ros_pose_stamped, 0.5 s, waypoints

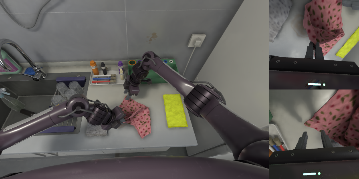R 538 26 56, -8 37 -93, -98 -20 1, 38. L 367 50 79, 19 -38 -91, 47 -78 42, 4. Base. Camera 127 -3 722, 56 -3 -83, -5 -100 0
right_pose: {position: {x: 0.5377, y: 0.0256, z: 0.0562}, orientation: {x: -0.760, y: 0.621, z: 0.150, w: 0.119}}
right_gripper: {position: 0.0380}
left_pose: {position: {x: 0.3673, y: 0.0498, z: 0.0789}, orientation: {x: 0.942, y: 0.257, z: 0.041, w: 0.214}}
left_gripper: {position: 0.0041}
base: {forward: 0.0000, left: 0.0000, turn_left: 0.000}

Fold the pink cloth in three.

right_pose: {position: {x: 0.5377, y: 0.0255, z: 0.0369}, orientation: {x: -0.761, y: 0.621, z: 0.146, w: 0.121}}
left_pose: {position: {x: 0.3676, y: 0.0501, z: 0.0788}, orientation: {x: 0.942, y: 0.257, z: 0.041, w: 0.214}}
left_gripper: {position: 0.0058}
base: {forward: 0.0000, left: 0.0001, turn_left: 0.000}
